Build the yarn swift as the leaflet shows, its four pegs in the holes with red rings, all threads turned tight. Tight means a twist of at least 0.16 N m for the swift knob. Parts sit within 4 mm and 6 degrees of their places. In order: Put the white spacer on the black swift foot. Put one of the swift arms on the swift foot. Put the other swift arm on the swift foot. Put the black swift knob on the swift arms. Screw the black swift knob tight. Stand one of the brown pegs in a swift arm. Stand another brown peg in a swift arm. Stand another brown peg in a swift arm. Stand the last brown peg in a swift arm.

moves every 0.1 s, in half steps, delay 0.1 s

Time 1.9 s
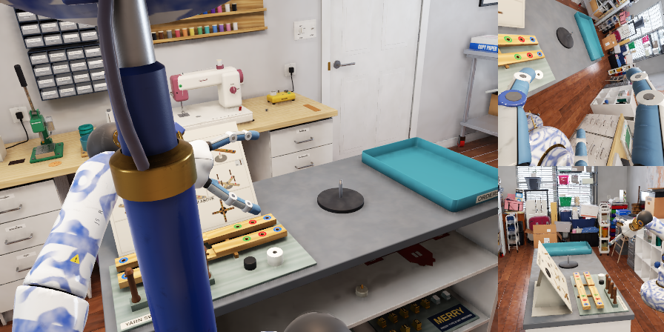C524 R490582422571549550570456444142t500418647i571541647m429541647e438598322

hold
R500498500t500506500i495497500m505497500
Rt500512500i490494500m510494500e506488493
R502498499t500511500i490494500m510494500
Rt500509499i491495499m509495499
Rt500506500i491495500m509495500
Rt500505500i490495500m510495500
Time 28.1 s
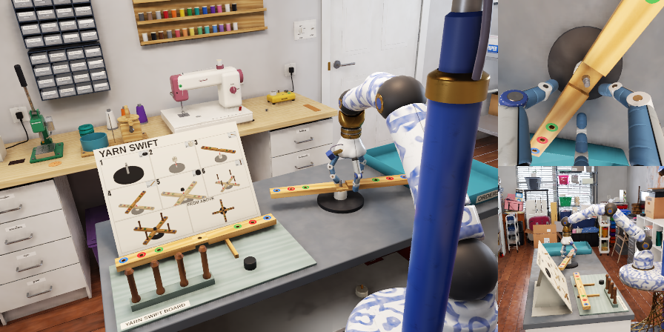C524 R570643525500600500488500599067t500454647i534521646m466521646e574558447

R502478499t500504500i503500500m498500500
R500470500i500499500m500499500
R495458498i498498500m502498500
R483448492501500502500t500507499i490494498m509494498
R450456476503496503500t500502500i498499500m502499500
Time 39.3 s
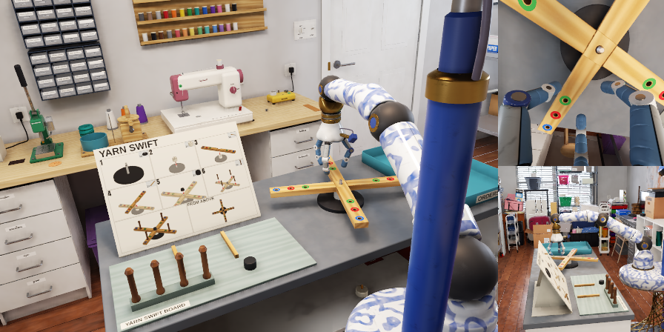C524 R557633539500600501400500494066t500459647i536521647m465520647e575571457

R440462413507494506500t500502500i497498500m503498500
R430484399509494505500i501501501m498501501
R428494394509494505500
R426496395509494505500
R426498395507494506500
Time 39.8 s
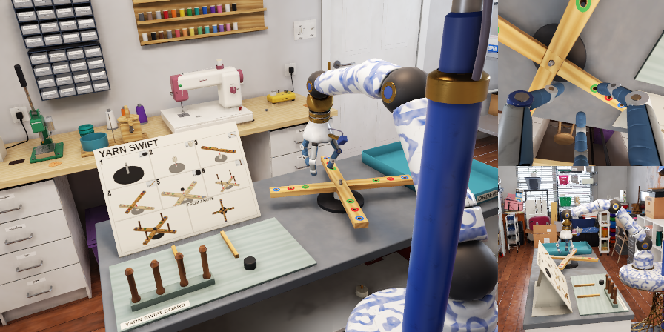C524 R539626515496599509401497488059t500462647i532519647m467519647e574548433

R426498395507494506500t500503500i497498500m503499500
R427498397505492507500t500505500i495497500m505497500
R427500397504490505500t500505500
R427502397502488506500t500501500i499499500m501499500
R425502397501486506500t500506499i492495498m508496498
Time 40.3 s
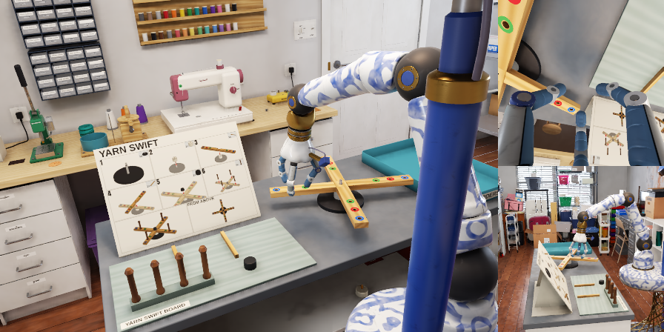C524 R519626488490598516402493480050t500467647i529517647m471517647e572539414

R425504397499486507500t500502500i499499500m502499500
R426504399499486507500t500505499i494496498m506497498
R426504399501484506500t500499501i502501501m498501501
R428506400501484506500
R438524412500488504500i503502501
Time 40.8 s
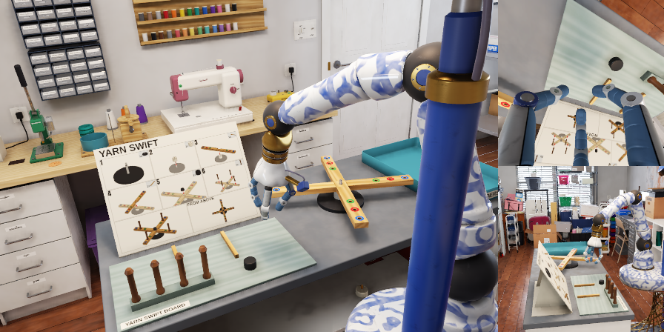C524 R498627460482597515406488467042t500470646i525514646m475515646e571537405

R448540431500490504500
R469548459
R488544483
R499526498
R500510500498498501500
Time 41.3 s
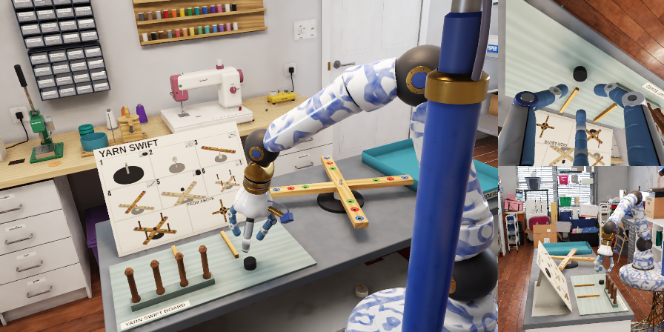C524 R489637447479597514409486462046t500469647i527516647m473516647e566538407

hold
R501498502500500500500
hold
hold
R500508500496500495500
R498518501493500488500
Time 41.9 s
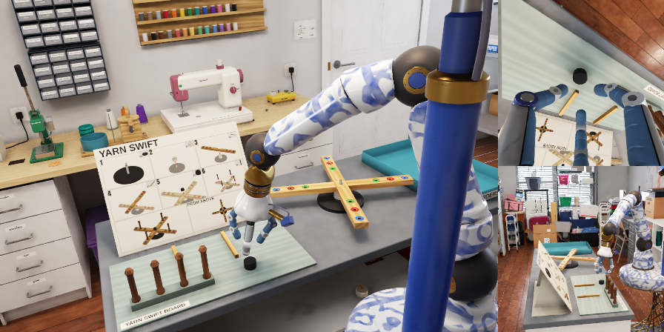C524 R489638447479597513409486462046t500469647i527516647m473516647e566538408

R497528503490500482500
R497534503487500480500
R497540503486500478500
R496544502489500481500
R498542501493500490500
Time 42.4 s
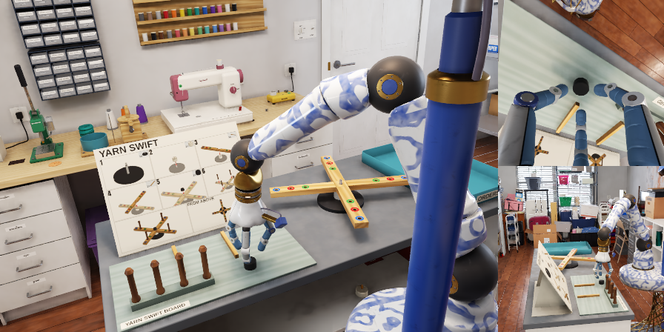C524 R489647448497600502407498462046t500469647i527516647m473516647e555545419

R500536500
R502520499499500498500
R500506500
R500500500
hold
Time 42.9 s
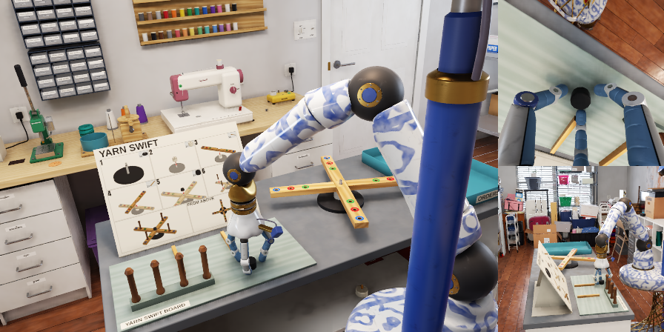C524 R488653448500600500407500463046t500469647i527516647m473516647e553547422

Rt500504500i497498500m503498500
Rt500504499i496498499m504498499
R502500499t500509497i489494496m511494496
Rt500502499i498499499m502499499
Rt500501501i500500501m500500501
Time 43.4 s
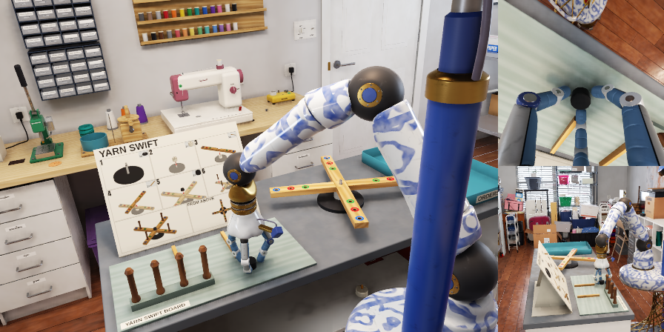C524 R489653447500600500407500463031t500476645i520512645m480512645e553547422

Rt500501501i500500502m500500502
Rt500503501
Rt500505500i496498500m504498500
Rt500504499i495497498m505497498
Rt500513495i484491492m516490492
R500494500t500519490i475486485m525485485
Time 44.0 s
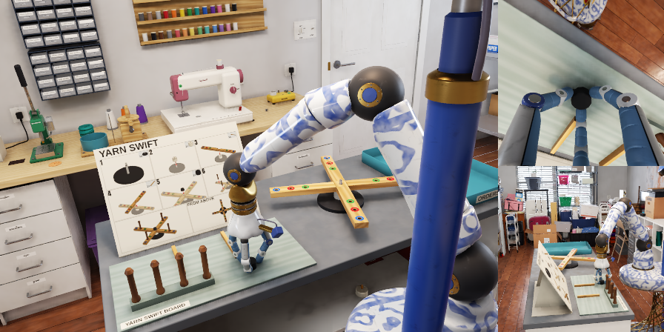C524 R489653447500600500407500463028t500478646i519511646m481511646e553547422

R500474500t500518491i478487487m522487487
R503448501t500515492i481489489m520489489
R511418510500494500500t500513493i482490490m518490490
R524402525500484500500t500513494i483490491m517490491
R550422550500468500500
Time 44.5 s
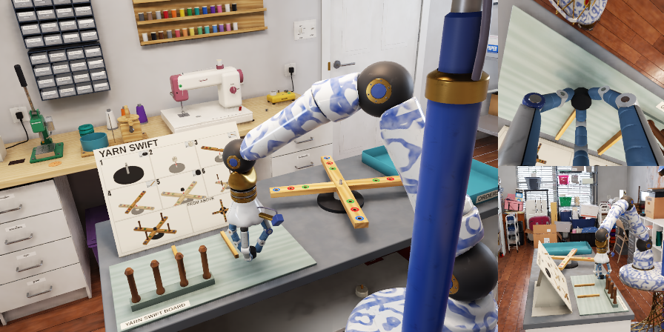C524 R491637450500600500409500458024t500480645i518510645m482510645e559543417

R575456577498454501500i482490491m518490490
R590478592497446499500
R591488594499442498500
R593494593500442500500
R593496595500442500500
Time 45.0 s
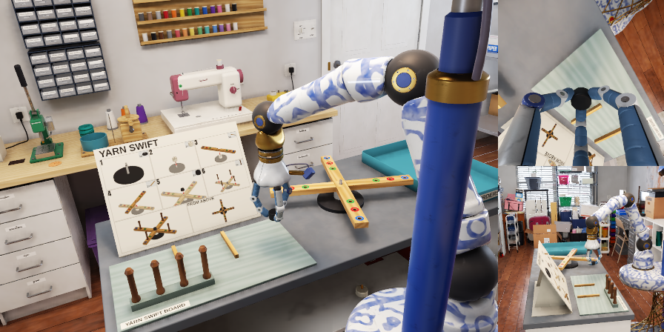C524 R514630473499600500440499420024t500480645i518510645m482510645e571541420

R593496595500442500500i483490491m517490491
R591496594500442500500
R591498594502440499500
R592498595502440499500
R592498595500442500500
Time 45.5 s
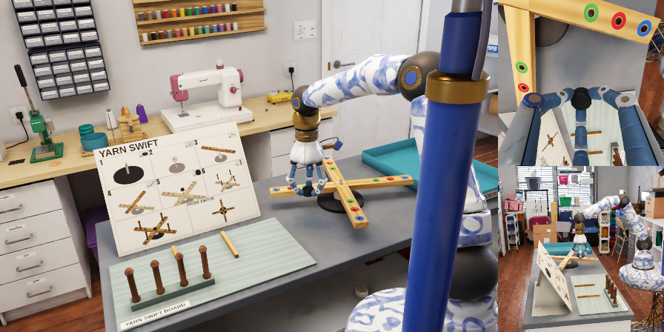C524 R536629496499600500484500401024t500480645i518510645m482510645e580546431

R590500592500444500500
R578500579502450499500
R564500566502458499500
R550506555502466499500e549544547
R535520539502476499500e560546544
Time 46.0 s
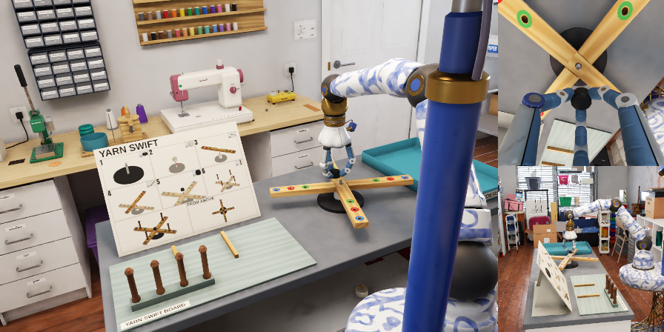C524 R558630517500600499529499404024t500480645i518510645m482510645e590556444

R524526525502486499500e548538531
R508516509
R501504502500498500500
hold
hold
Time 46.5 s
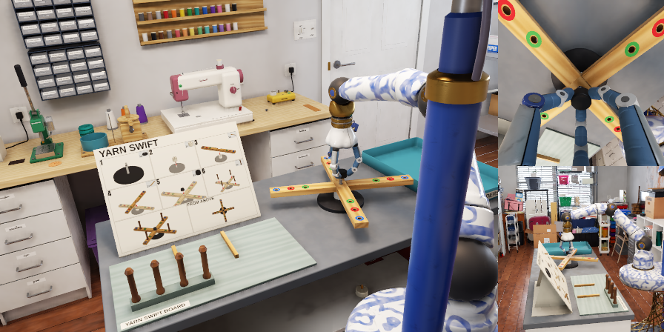C524 R562633522500600500537500407024t500480645i518510645m482510645e596561449

hold
R497506499
R497514499
R498516501
R498516501
R500516500
R500514500
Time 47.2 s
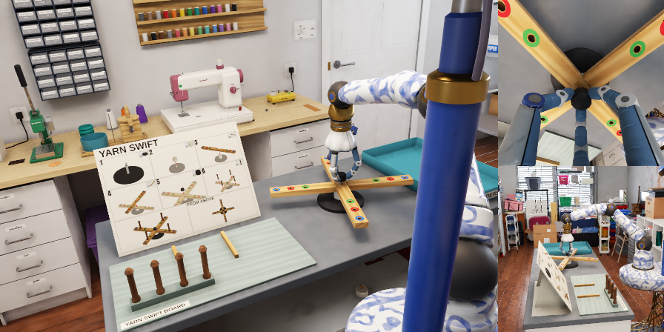C524 R562637522500600500537500407024t500480645i518510645m482510645e597562450

R500508500
hold
hold
R500502500500506500500
R500502500500516500500
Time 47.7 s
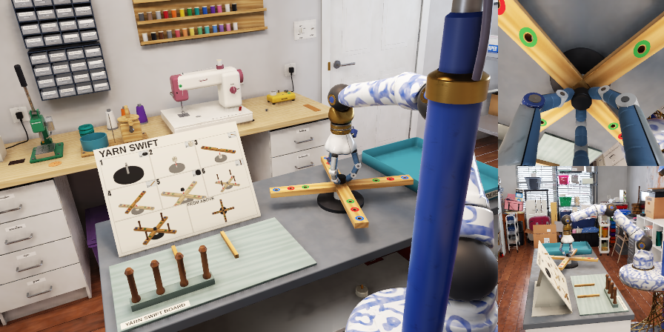C524 R562638522500600500536500407024t500480645i518510646m483510645e597562450

R502502499500536500500
R502500499500560500500
R500500500501582497500
R500500500501598497500
R499498498500606500500
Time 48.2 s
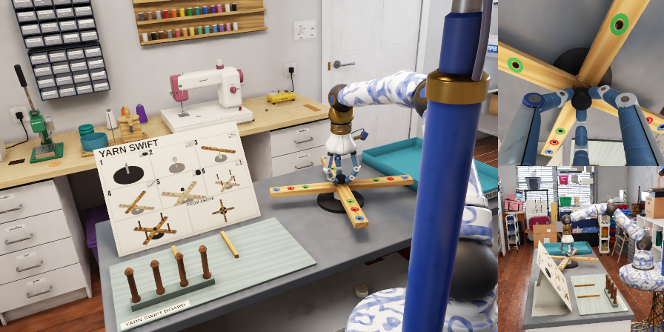C524 R561638522500600500477500403024t500480645i519510646m483510645e593560448

R501498497500608500500
R499498498499610498500t500512495i482492491m515490492
R499500498499608498500
R499500498500608500500
R499500498500608500500m515491492
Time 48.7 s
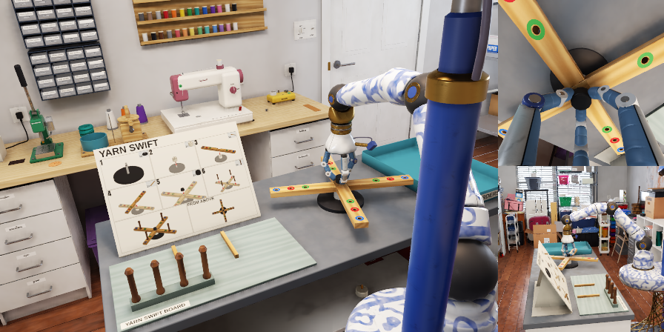C524 R562638522500600500406500467024t500479646i518510646m483510645e587557446

R499500498499610498500i483492491
R499500498499608498500i484492492
R497500499500608500500
R497500499500608500500
R497500497500608500500t500512495m514492493
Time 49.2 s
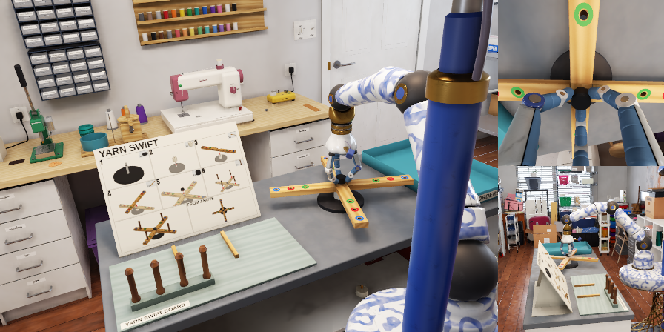C524 R562639522500600500421500562024t500480646i518510646m483510645e581556445

R497500499500610500500
R497502499500608500500
R497502499500608500500
R497502499500608500500
R496502500500610500500
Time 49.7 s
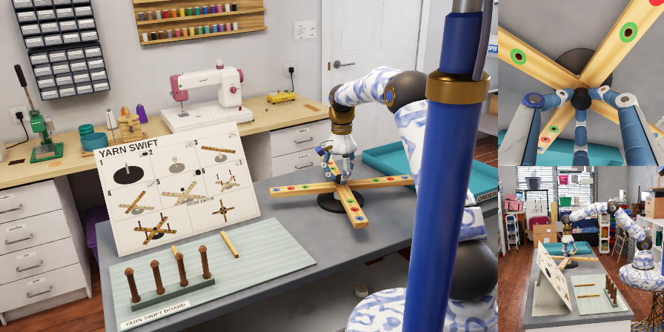C524 R562639522500600500520500598025t500480646i518510646m482510645e576555444

R496502500500608500500
R496502500500608500500
R496504502502608499500
R496504502502608499500
R496504502500608500500
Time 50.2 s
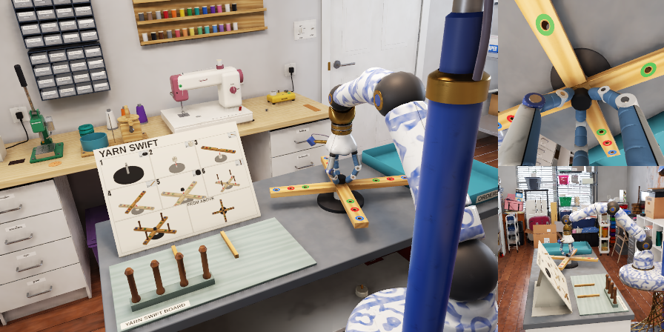C524 R561639522500600500589500545024t500480645i518511646m482510645e570555443

R496504502500608500500
R498502501500610500500t500510496i485490492
R498502501500608500500
R498504501500608500500i485491492
R498502501499608498500t500509496
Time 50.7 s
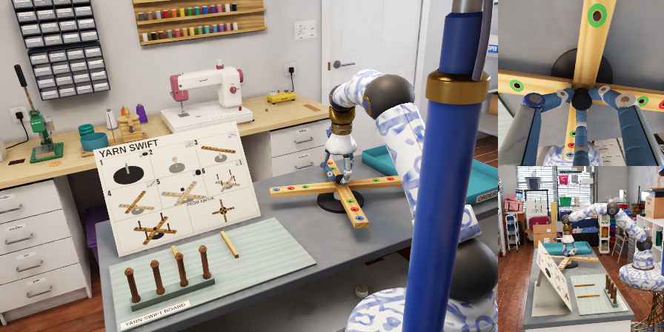C524 R561639522499600500586501449025t500480645i518511646m482511645e565556442

R497502499499608498500i485491492
R497502499500608500500m513491493
R498502501500602500500
R498504501499592498500
R498500501500566500500
